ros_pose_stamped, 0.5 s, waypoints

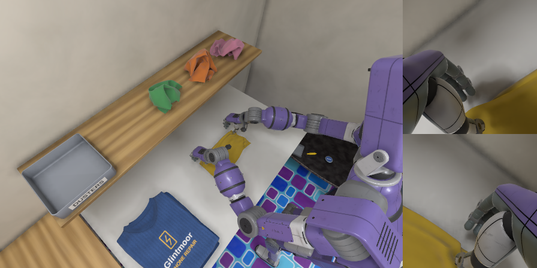R 620 -135 822, 0 1 -100, 100 0 0, 36, tips 15 21 125, 21 72 125, 4 73 125, -12 73 121. L 617 118 821, 0 -1 -100, -100 -1 0, 36, tips 15 -21 124, 21 -72 125, 4 -72 125, -13 -73 121. Base. Camera 288 509 1826, 36 -42 -83, -76 -65 0
right_pose: {position: {x: 0.6196, y: -0.1355, z: 0.8222}, orientation: {x: -0.707, y: -0.707, z: -0.005, w: 0.003}}
right_gripper: {position: 0.0362}
right_thumb: {thumb_x: 0.0155, thumb_y: 0.0212, thumb_z: 0.1246}
right_index: {index_x: 0.0208, index_y: 0.0723, index_z: 0.1252}
right_middle: {middle_x: 0.0036, middle_y: 0.0726, middle_z: 0.1250}
right_ring: {ring_x: -0.0123, ring_y: 0.0729, ring_z: 0.1214}
left_pose: {position: {x: 0.6167, y: 0.1185, z: 0.8208}, orientation: {x: 0.710, y: -0.704, z: 0.002, w: 0.002}}
left_gripper: {position: 0.0364}
left_thumb: {thumb_x: 0.0151, thumb_y: -0.0210, thumb_z: 0.1242}
left_index: {index_x: 0.0212, index_y: -0.0725, index_z: 0.1254}
left_middle: {middle_x: 0.0039, middle_y: -0.0723, middle_z: 0.1250}
left_ring: {ring_x: -0.0129, ring_y: -0.0726, ring_z: 0.1212}
base: {forward: 0.0000, left: 0.0000, turn_left: 0.000}

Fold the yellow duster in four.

right_pose: {position: {x: 0.6240, y: -0.1350, z: 0.8438}, orientation: {x: -0.707, y: -0.707, z: -0.005, w: 0.002}}
right_gripper: {position: 0.0361}
right_thumb: {thumb_x: 0.0154, thumb_y: 0.0214, thumb_z: 0.1246}
right_index: {index_x: 0.0208, index_y: 0.0721, index_z: 0.1252}
right_middle: {middle_x: 0.0037, middle_y: 0.0727, middle_z: 0.1249}
right_ring: {ring_x: -0.0123, ring_y: 0.0730, ring_z: 0.1214}
left_pose: {position: {x: 0.6215, y: 0.1182, z: 0.8428}, orientation: {x: 0.710, y: -0.704, z: 0.003, w: 0.002}}
left_gripper: {position: 0.0366}
left_thumb: {thumb_x: 0.0150, thumb_y: -0.0211, thumb_z: 0.1242}
left_index: {index_x: 0.0212, index_y: -0.0723, index_z: 0.1254}
left_middle: {middle_x: 0.0046, middle_y: -0.0726, middle_z: 0.1243}
base: {forward: 0.0001, left: 0.0001, turn_left: 0.000}
